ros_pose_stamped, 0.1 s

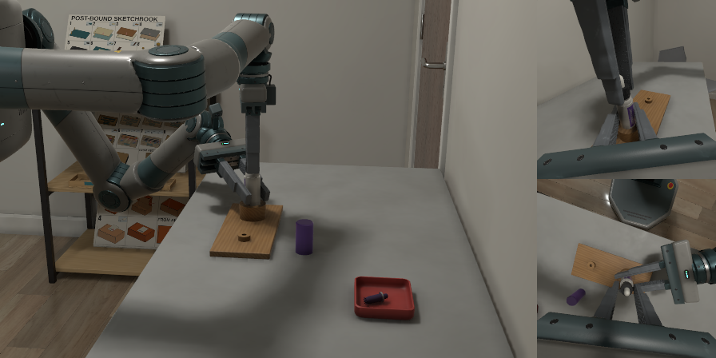R 599 5 905, 0 0 -100, -10 100 0, 35. L 604 -6 844, 49 -80 -34, -86 -52 0, 30. Base. Camera 678 -1363 1312, -3 95 -31, 100 4 0
right_pose: {position: {x: 0.5986, y: 0.0050, z: 0.9046}, orientation: {x: -0.049, y: 0.999, z: 0.001, w: 0.000}}
right_gripper: {position: 0.0346}
left_pose: {position: {x: 0.6045, y: -0.0059, z: 0.8439}, orientation: {x: 0.713, y: -0.402, z: 0.500, w: 0.281}}
left_gripper: {position: 0.0304}
base: {forward: 0.0000, left: 0.0000, turn_left: 0.000}

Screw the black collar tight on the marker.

right_pose: {position: {x: 0.5987, y: 0.0055, z: 0.9046}, orientation: {x: -0.343, y: 0.939, z: 0.001, w: -0.001}}
left_pose: {position: {x: 0.6047, y: -0.0059, z: 0.8419}, orientation: {x: 0.714, y: -0.402, z: 0.499, w: 0.281}}
left_gripper: {position: 0.0000}
